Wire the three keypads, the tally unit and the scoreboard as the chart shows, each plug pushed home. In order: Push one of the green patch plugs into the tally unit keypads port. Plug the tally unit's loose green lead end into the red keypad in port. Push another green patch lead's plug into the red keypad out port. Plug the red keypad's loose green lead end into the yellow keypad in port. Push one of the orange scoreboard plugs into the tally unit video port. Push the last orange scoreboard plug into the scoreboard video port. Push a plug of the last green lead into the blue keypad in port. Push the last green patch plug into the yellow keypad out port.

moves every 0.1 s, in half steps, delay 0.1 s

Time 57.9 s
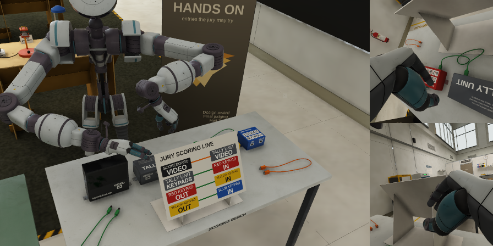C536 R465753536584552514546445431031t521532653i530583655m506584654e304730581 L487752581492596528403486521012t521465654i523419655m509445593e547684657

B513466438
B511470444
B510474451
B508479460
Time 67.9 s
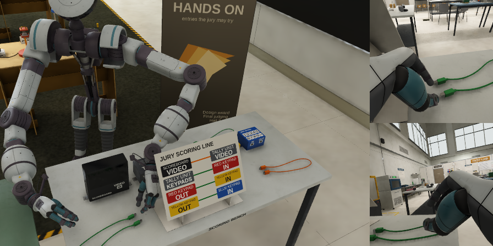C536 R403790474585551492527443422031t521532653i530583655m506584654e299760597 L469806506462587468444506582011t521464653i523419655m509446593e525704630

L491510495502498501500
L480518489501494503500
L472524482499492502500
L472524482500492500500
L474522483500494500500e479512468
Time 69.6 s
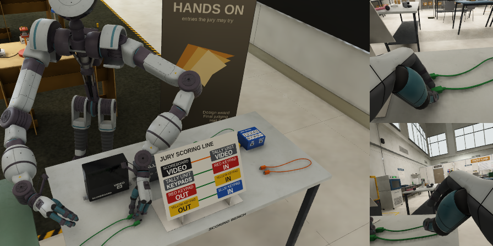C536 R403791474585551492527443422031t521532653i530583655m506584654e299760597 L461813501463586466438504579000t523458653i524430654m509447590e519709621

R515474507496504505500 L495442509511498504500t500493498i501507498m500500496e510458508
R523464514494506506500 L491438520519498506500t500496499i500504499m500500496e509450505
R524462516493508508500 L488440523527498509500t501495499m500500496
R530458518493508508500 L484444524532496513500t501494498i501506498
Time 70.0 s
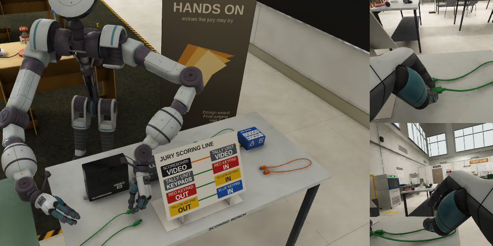C536 R405786475584554489527442423031t521532653i530583655m506584654e295760597 L460803503461587472437497578000t521458653i524429655m509447585e521702622

R532452517491508509500 L480442516535496514500t501493498i501508498m500499497
R534452518491510509500 L478442501537496515500t502491498i502509497
R536452518491510509500 L478442484539496515500t502490498i502510497m500499498
R534456518492508510500 L475442468539496515500t502489497i502511496m500499498e464466444
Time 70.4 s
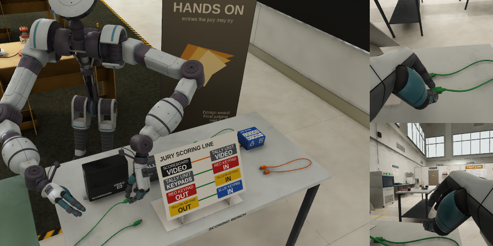C536 R412777479579558480525439425031t521532653i530583655m506584654e288754594 L456792507453588490436474572000t522458653i524429655m509446581e521694621

R535458516493508508500 L475442456537496515500m500499498e454470434
R534464513494508506500 L475448448534498513500e449478430
R534470513494506506500 L476454446530498512500e445488431
R534476513494504506500 L479460449526498511500t502493498i501507498e444492433
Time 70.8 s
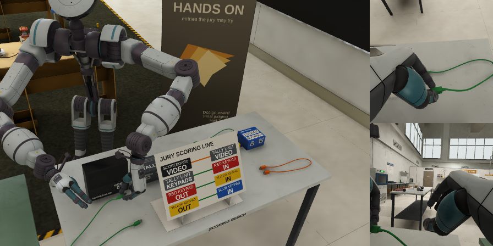C536 R418769482575560472524436427031t521532653i530583655m506584654e284740588 L451781500445583510438451561000t522457653i525429655m509444579e513688610

R532474511494504506500 L482460448524496510500t501496499i500504499
R530486510496504505500 L484468453521498507500m500500501
R528494505499504504500 L485474457519498506500t501496499m500500502
R524498504e519476487 L487476462515498505500
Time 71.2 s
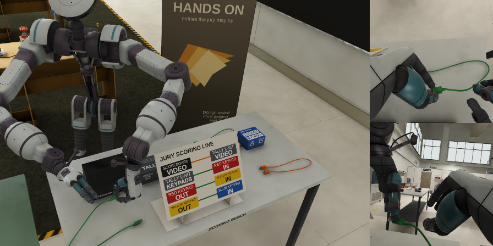C536 R424765484571562467524435428031t521532653i530583655m506584654e286730583 L447773490439576523441437550001t522458653i524429655m509444579e501687597

R522502503499500502500 L489482469511498504500m500500502
L494488481506500502500
R506500502 L497494495502500501500
R500500500
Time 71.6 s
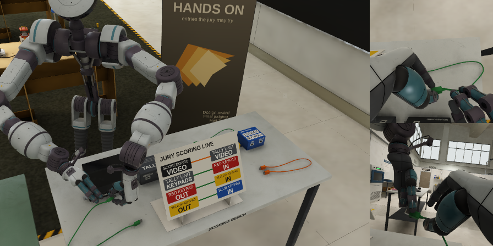C536 R429765484570563467524435428031t521532653i530583655m506584654e289727582 L444769484436572528442431544001t522458653i524429655m509444581e493688590

hold
hold
hold
L501502498
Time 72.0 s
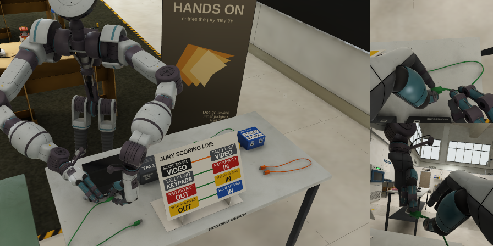C536 R429765484570563466524435428031t521532653i530583655m506584654e289727582 L444768484436572528442431544001t522458653i524429655m509444581e493688590

L501502498
hold
L500502500
hold
hold
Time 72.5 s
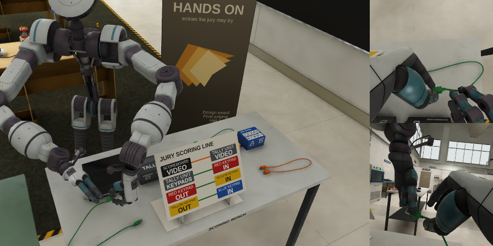C536 R429765484570563466524435428031t521532653i530583655m506584654e289727582 L444769484436572528442431544001t522458653i524429655m509444581e492688590

hold
R518500504506510496500 L500494500t502492498i501508498
R533500509509520492500 L500488500t502490497i501510497m500500499
R544504513509522492500 L500484500t502489497i502511497m500500498
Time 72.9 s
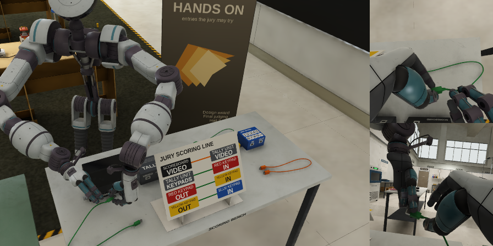C536 R430765484570562465520436426031t521532653i530583655m506584654e290727581 L444768484437572528442431544001t523458653i524429655m509444581e493688590

R541510509506518496500t500502500i500498500m500498500 L502486501
R532512504505510497500t500505500i500495500m500495500e535502495
R522508499t500505500i500495500e527500496 Lm500500499
R509504497t500505500i500495500m500495500e513498498
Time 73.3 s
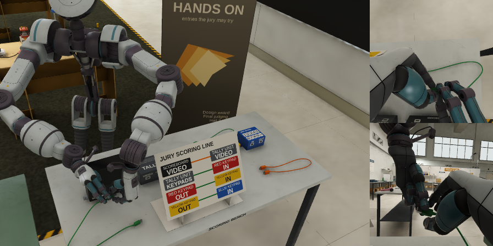C536 R437767486569561461510438422027t521534653i530581655m506581654e298726580 L445766484436572528442431544000t523457653i525429655m509444579e493687590

Rt500504500i500495500m500495500e506502500 L498500499
R500500500t500504500i500495500m500495500
Rt500504500i500494500m500495500
Rt500505500i500499500m500495500
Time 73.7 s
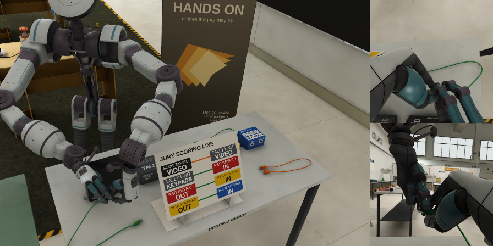C536 R438767485568561461510438422014t522541653i530575655m506574654e299726580 L444766484437572528442431544000t523457653i525429655m509444579e493687590

Rt500500499m500495500
Rt500505498i500494498m500499499
Rt501514495i500488496m500497497
Rt501517495i500487496m500496497
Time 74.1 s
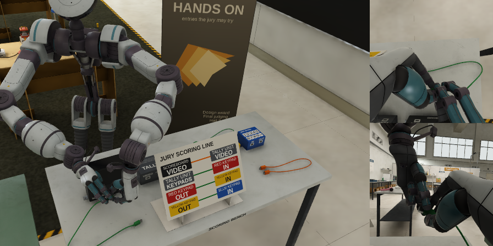C536 R439767485568561461510438422012t522541653i530574655m506572655e299726580 L444766484437572528442431544000t523457653i525429655m509444579e493687590

hold
Rt502516495i499487496
Rt502517495
hold
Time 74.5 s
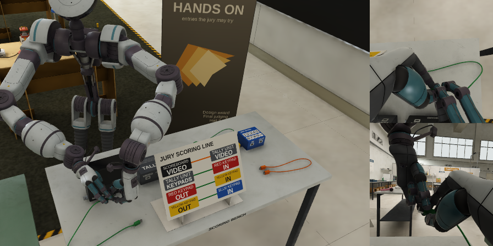C536 R439767485568561461510439422009t521543653i530573655m506572654e299726580 L444766484437572528442431544000t522457653i525429655m509444579e493687590

Rt502518494i500486495m501495498 Lt501495499i500505498
Rm501494498 L502498501t500501500i500501500
Rt502519494i499485495 Li500499500
L503498499
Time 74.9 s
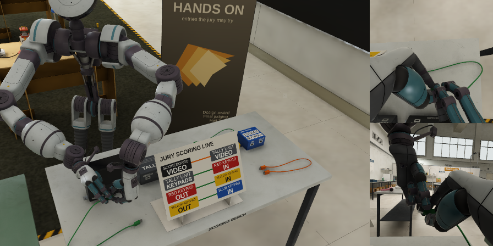C536 R439767485568561461510439422009t521543653i530573655m506572654e299726580 L444766484437572528442431544001t522458653i524428655m509444579e493687590

Rt502520493i499485494 L510492501501498498500t500501500i500499500
Rt502521493i500484494m500493497 L528482505502498494500
L535486516501496485500t501505500i500495500m500500501
Rt503522492i499484494 L523508527501496477500t500507500i499492499m500500502e513472513
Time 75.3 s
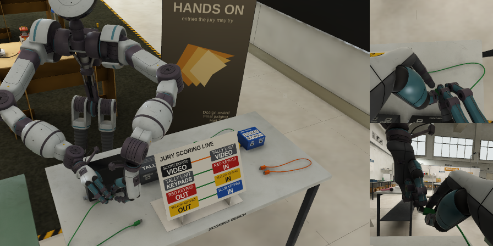C536 R438767485568561461510439422009t521543653i530572655m506571654e299726580 L448764484438573528440433543003t522460653i524427656m509444579e494686591

R486496497 L504534537502494469500t500505500m500501509
R461490489t503523492i499483494e470490501 L491548541502492463500t499501500m500501506
R432480477e449482502 L482552542503492461500i500499500m500501508
R415472472e435478506 L478554541503492461500m499500507
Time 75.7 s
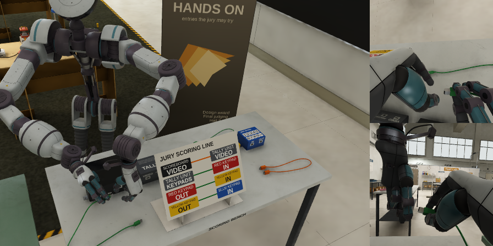C536 R434766484568562460510438422009t521543653i530572655m506571654e297726580 L450771492454585526425447540012t522465653i523419655m509446586e495681593

R403474470e427480509 L479560544503492461500i500501500
R399470468e425478511 L482558542503492461500
R403470470e429478512 L482556540502492463500m500500501
R410476472e436484515 L482560542502492463500
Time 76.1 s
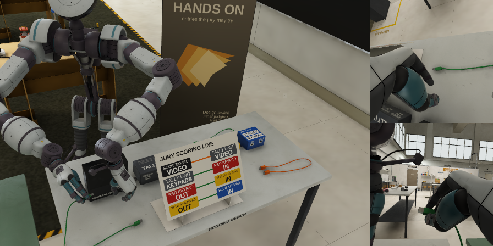C536 R415760478568561460510438422009t521543653i530572655m506571654e283721582 L447782500476594524412469534011t521464653i523420655m508446593e490679589

R420478473e447488514 L483560539503492465500e463536471
R432476477498500499500e456488513 L483554532502494469500e465544473
R442486483e463492511 L487560532503494473500
R456488487 L489558526501496477500
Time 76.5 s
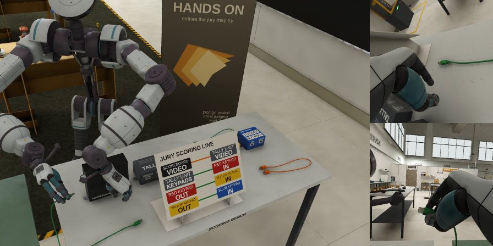C536 R399756474568561460510438422009t521543653i530572655m506571654e272718584 L445794508497597525405489530011t521464653i523420655m508446593e483684584

R468488489 L492550516501496484500
R485494495 L494544511501498490500
L497534508
L499518502501500498500
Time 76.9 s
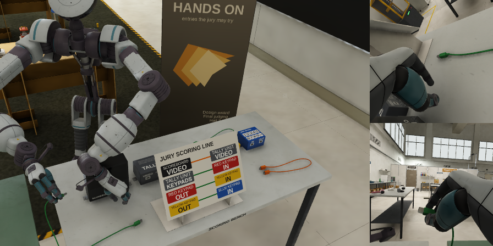C536 R394754472568561460510438422009t521543653i530572655m506571654e267718586 L444803511506597525404499527011t521464653i523420655m508446593e477690579

hold
L500500500
hold
hold
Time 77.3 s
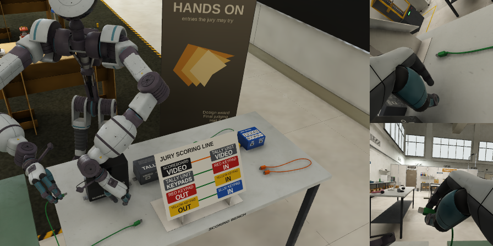C536 R394754472568561460510438422009t521543653i530572655m506571654e267718586 L444805511507596525404500527011t521464653i523420655m508446593e476692579

hold
L500498500
hold
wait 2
L509500497492506504500e523504514
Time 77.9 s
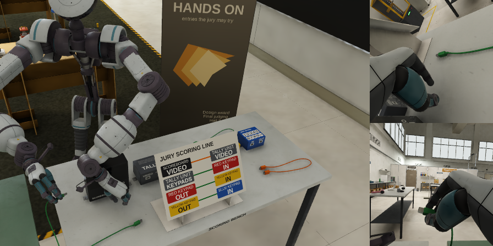C536 R394754472568561460510438422009t521543653i530572655m506571654e267718586 L444805511507597525404500527011t521464653i523420655m508446593e476691579

L523500493487512508500e551510532
L539500492480518510500e571508545
L544500489477520513500e576500551
L548502489472522516500e578496558
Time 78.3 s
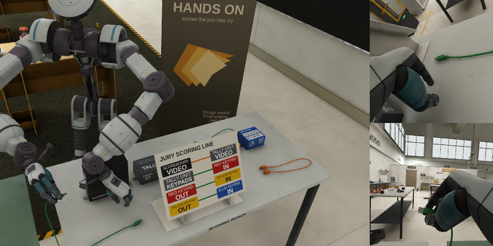C536 R394754472568561460510438422009t521543653i530572655m506571654e267718586 L447805510504598518406498534011t521464653i523420655m508446593e484693584

L549498485472524516500
L549498487472526516500
L548502489471526518500
L551504487469524517500
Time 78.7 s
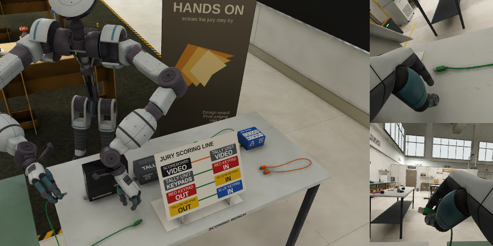C536 R394754472568561460510438422009t521543653i530572655m506571654e267718586 L456805506495600500413496549011t521464653i523420655m508446593e499692595

L551502485469524517500
L549502485471524518500e559510570
L549504487472524516500e552512566
L544502487472522514500e543514561
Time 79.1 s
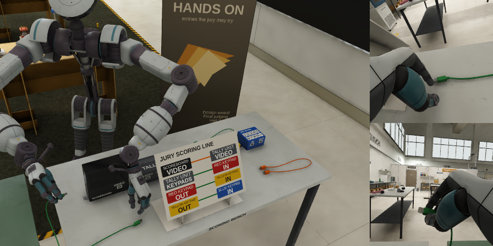C536 R394754472568561460510438422009t521543653i530572655m506571654e267718586 L465806502482597482423498564011t521464653i523420655m508446593e512694609

L539502490475520513500
L535500491478518514500
L530506493484516511500
L525504494484512509500
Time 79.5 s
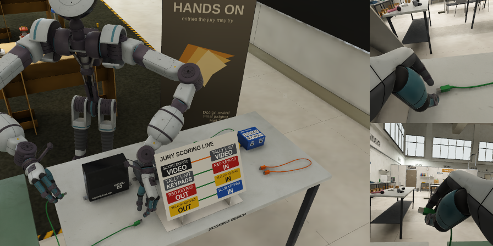C536 R394754472568561460510438422009t521543653i530572655m506571654e267718586 L472805499471591470433502574011t521464653i523420655m508446593e519697619

L519500494487510506500
L511502497492506504500
hold
hold
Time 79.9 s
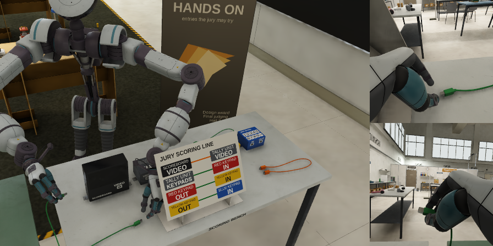C536 R394754472568561460510438422009t521543653i530572655m506571654e267718586 L476806498464587466438505578011t521464653i523420655m508446593e522700624

hold
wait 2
L502500501
L501502503
hold
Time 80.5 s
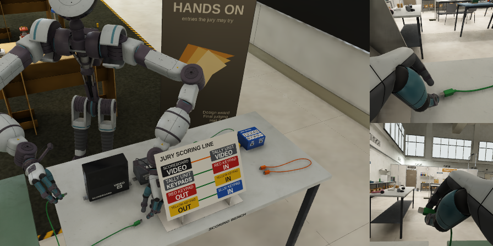C536 R394755472568561460510438422009t521543653i530572655m506571654e267718586 L476806498464586465438506578011t521464653i523420655m508446593e522700624

hold
hold
L492508491
L482516484500498500500
